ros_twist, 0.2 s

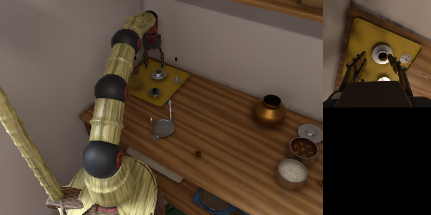R 847 9 81, -1 -1 -100, 0 -100 1, 72. Base. Camera -483 -343 1141, 68 17 -72, 18 -98 -7

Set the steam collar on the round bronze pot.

twist: {linear: {x: -0.012, y: -0.019, z: -0.009}, angular: {x: 0.00, y: 0.00, z: 0.00}}
gripper: {position: 0.072}
cmd_vel: {linear: {x: 0.000, y: 0.000}, angular: {z: 0.00}}
